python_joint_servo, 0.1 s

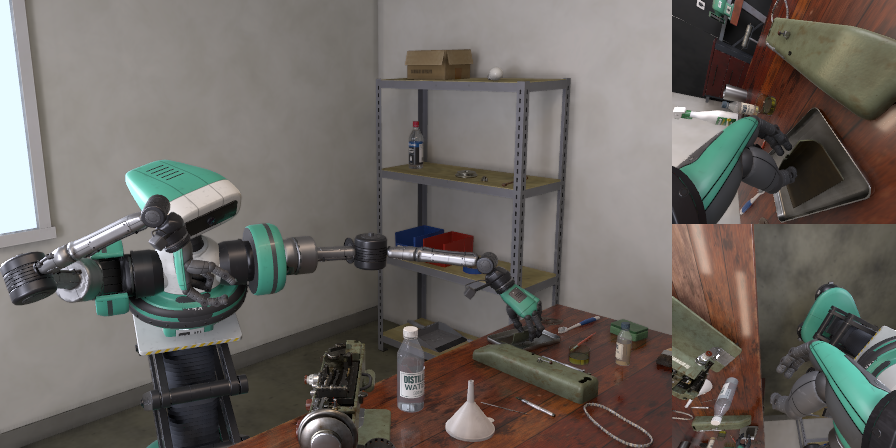R joints 133 36 -73 98 -59 89 -2, 521 20 309, 18 89 -43, -23 -39 -89, 30, tips 15 24 124, 24 69 125, 6 69 125, -10 40 66, -22 39 60. L joints -34 85 58 46 91 -48 -43, 406 863 33, -15 37 -92, -96 -26 5, 24, tips 15 -27 124, 24 -66 125, 6 -66 125, -10 -40 64, -21 -38 58. Torso joints 55. Camera 1961 -246 794, -92 33 -23, 34 94 -2
right.servo_j([2.324, 0.628, -1.267, 1.702, -1.038, 1.545, -0.040])
right.gripper.move(0.030)
right.move_thumb(0.015, 0.024, 0.124)
right.move_index(0.024, 0.069, 0.125)
right.move_middle(0.006, 0.069, 0.125)
right.move_ring(-0.010, 0.040, 0.066)
right.move_little(-0.022, 0.039, 0.060)
left.servo_j([-0.593, 1.482, 1.016, 0.807, 1.595, -0.836, -0.744])
left.gripper.move(0.024)
left.move_thumb(0.015, -0.027, 0.124)
left.move_index(0.024, -0.066, 0.125)
left.move_middle(0.006, -0.066, 0.125)
left.move_ring(-0.010, -0.040, 0.064)
left.move_little(-0.021, -0.038, 0.058)
torso.move(0.055)

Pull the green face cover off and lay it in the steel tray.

right.move_thumb(0.015, 0.024, 0.125)
right.move_index(0.024, 0.068, 0.125)
right.move_little(-0.021, 0.039, 0.060)
left.servo_j([-0.572, 1.474, 1.054, 0.821, 1.544, -0.875, -0.734])
left.move_thumb(0.015, -0.027, 0.125)
left.move_ring(-0.010, -0.039, 0.066)
left.move_little(-0.021, -0.039, 0.059)
